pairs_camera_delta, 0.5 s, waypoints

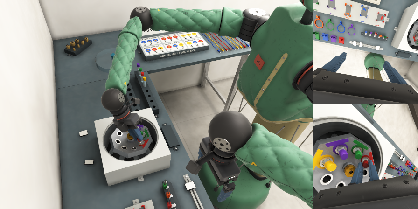R -80 141 988, 42 76 49, 79 -5 -61, 17. L 150 199 638, -2 69 73, -31 -69 65, 110. Base. Camera 947, 2 -69 -73

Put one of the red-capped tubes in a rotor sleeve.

R: position x=+2 y=+2 z=+1 rotation rx=+0.1 ry=+0.0 rz=+0.0 grip=+15 | L: position x=+0 y=+0 z=+0 | base forward=+0 left=+0 turn_left=+0.0
